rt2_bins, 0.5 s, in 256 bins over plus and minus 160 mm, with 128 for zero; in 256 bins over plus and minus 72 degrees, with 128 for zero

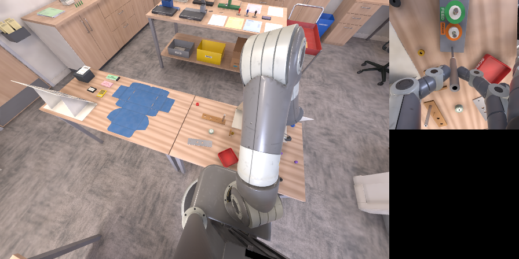R 432 -98 981, -3 1 -100, -94 35 3, 8, tips 0 -17 175, 30 107 171, 0 14 177, -30 95 176. Base. Camera 1 177 1722, 45 15 -88, 31 -95 0

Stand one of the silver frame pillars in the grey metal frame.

0 129 128 120 128 128 128 255 128 130 127 128 128 128 128 125 127 128 128 128 128 128 128
